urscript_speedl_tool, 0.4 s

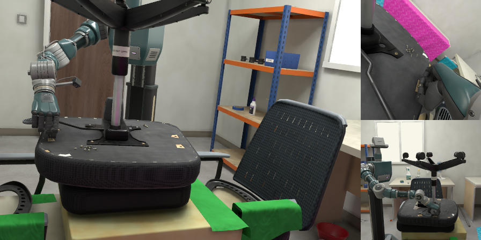R -354 324 1061, 3 100 -8, 44 -9 -89, 0, tips 16 36 106, 20 55 108, 6 44 73, -10 41 66, -21 40 60. Camera 1144, 2 21 98, 99 -11 0

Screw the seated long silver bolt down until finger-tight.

speedl(in_tool([0.000, 0.000, 0.000, 0.00, 0.00, 0.00]), a=5)
rq_move(244)
set_thumb([0.001, -0.019, 0.004])
set_index([-0.004, 0.023, 0.005])
set_middle([0.000, 0.000, 0.000])
set_ring([0.000, 0.000, 0.000])
set_little([0.000, 0.000, 0.000])
